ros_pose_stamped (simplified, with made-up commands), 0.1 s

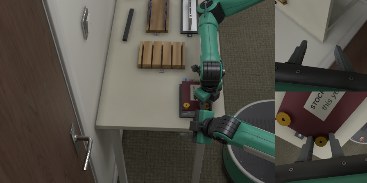R 453 192 51, -1 0 -100, -71 -71 0, 34. L 545 374 174, 59 -50 -64, 9 82 -56, 60. Base. Camera 605 1166 1345, 8 -62 -78, -100 -6 -5
right_pose: {position: {x: 0.4528, y: 0.1918, z: 0.0505}, orientation: {x: 0.923, y: -0.384, z: -0.003, w: 0.001}}
right_gripper: {position: 0.0339}
left_pose: {position: {x: 0.5449, y: 0.3735, z: 0.1742}, orientation: {x: -0.053, y: 0.903, z: -0.293, w: 0.308}}
left_gripper: {position: 0.0597}
base: {forward: 0.0000, left: 0.0000, turn_left: 0.000}

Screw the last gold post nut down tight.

right_pose: {position: {x: 0.4523, y: 0.1928, z: 0.0521}, orientation: {x: 0.986, y: -0.164, z: -0.001, w: 0.001}}
left_pose: {position: {x: 0.5446, y: 0.3737, z: 0.1744}, orientation: {x: -0.053, y: 0.903, z: -0.292, w: 0.309}}
